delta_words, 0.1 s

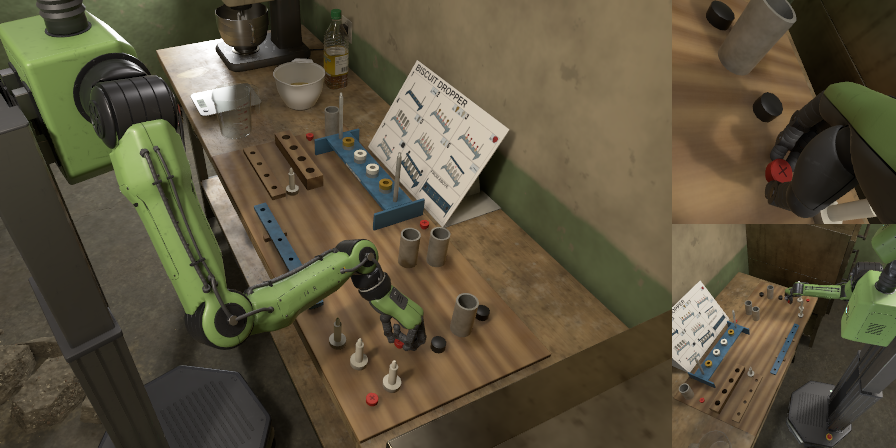R 134 924 680, -4 99 -13, 95 0 -32, 17, tips 15 31 123, 24 63 125, 6 63 125, -10 41 62. Base. Camera 969, 0 66 75, 100 0 0

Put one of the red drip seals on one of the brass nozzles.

R left 9 up 22 away 33 ccw 5 close 15t501509497i499494498m500495498r500500498 B500500500
